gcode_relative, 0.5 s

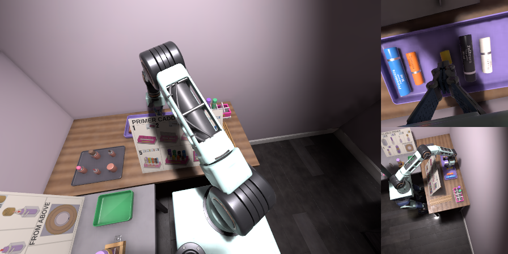R 570 210 56, -12 2 -99, -1 100 2, 0. Base. Head -10 54. Camera -8 122 735, 58 -10 -81, -17 -98 0

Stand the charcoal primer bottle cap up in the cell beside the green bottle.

G91 G1 X6.3 Y7.9 Z11.9 A0.0 B0.0 C-0.8 S32.0
